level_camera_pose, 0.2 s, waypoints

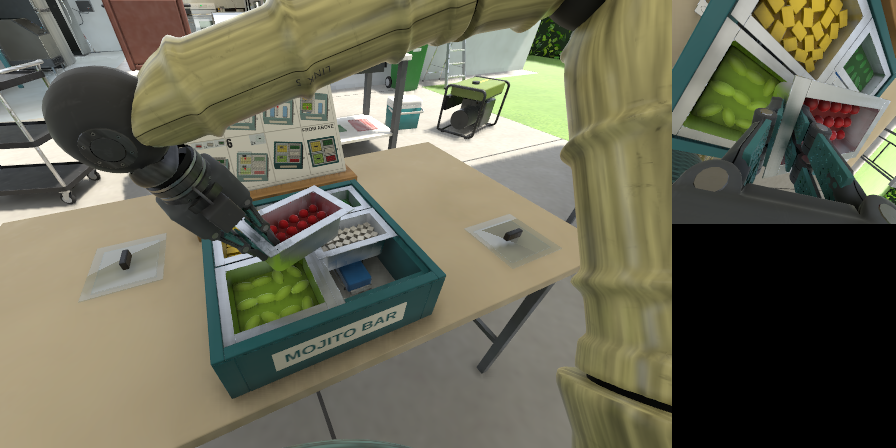R -121 289 318, 32 89 32, 64 -45 62, 14. Base. Head -8 39. Camera 482, 0 63 78, 100 0 0
R470572330532589532564455562014 B500500500 E500500

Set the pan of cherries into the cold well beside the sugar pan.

R482572330537589527573454551000 E501500
